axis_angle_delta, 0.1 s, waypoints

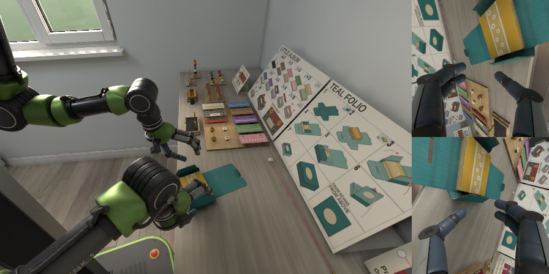R 365 -43 868, 62 39 -68, 62 30 73, 50, tips 0 -34 145, 12 33 146, -12 33 146. L 386 119 896, 64 -28 -72, -63 35 -69, 51, tips 0 35 145, 12 -33 146, -12 -33 146. Base. Camera 295 -342 1346, 24 74 -63, 94 -33 -3

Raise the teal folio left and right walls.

right position: -4.5 -1.3 -0.6; rotation: 0.62 0.25 -0.74 35.3; gripper: 5.4; thumb: 0.0 -0.1 0.0; index: 0.0 0.2 0.0; middle: 0.0 0.1 0.0
left position: 0.4 -2.0 0.8; rotation: -0.21 0.36 0.91 37.2; gripper: 6.0; thumb: 0.0 0.5 0.0; index: 0.0 -0.4 0.0; middle: 0.0 -0.4 0.0
base: 0.1 0.0 0.0
